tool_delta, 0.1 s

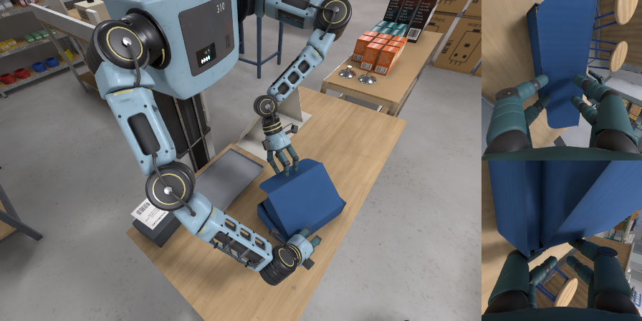R 172 711 283, 55 67 50, 49 -74 45, 16, tips 19 -16 131, 19 16 131, -19 15 131, -19 -15 131. L 117 593 487, 30 83 -47, 44 -56 -70, 35, tips 19 24 131, 19 -27 131, -19 -27 131, -19 23 131. Base. Camera 1566, -4 74 67, 100 6 0

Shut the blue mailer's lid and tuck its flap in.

R501500501500500500505t500500500i500505501m500501500r500500500 L500505505494500500507t500502500i500495499m500496500r500503500 B500500500
